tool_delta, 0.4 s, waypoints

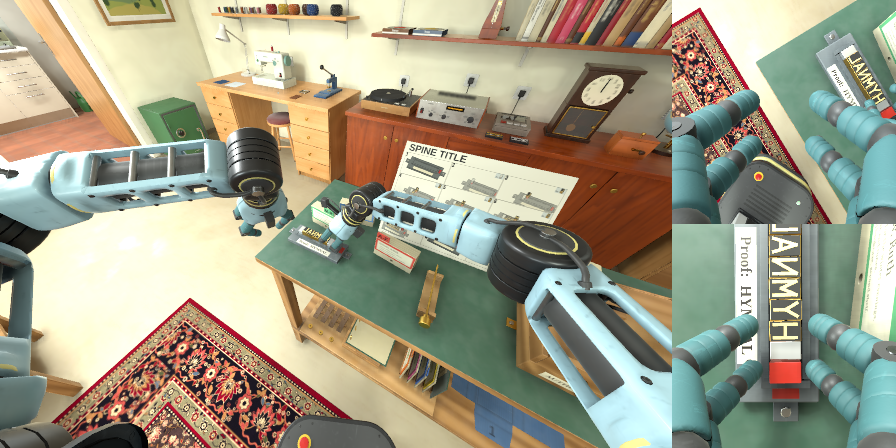R -15 518 456, -41 88 23, 50 0 87, 32, tips 19 -24 131, 19 24 131, -19 24 131, -19 -24 131. L -156 347 357, -22 88 41, 88 0 47, 32, tips 19 24 131, 19 -24 131, -19 -24 131, -19 24 131. Base. Head 5 45. Camera 568, 0 71 71, 100 0 0

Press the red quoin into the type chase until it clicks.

R505498491500500500501t500500500i500500499m500499500r500501500 L500500500500500500499i500500500m500500500r500500500 B500500500
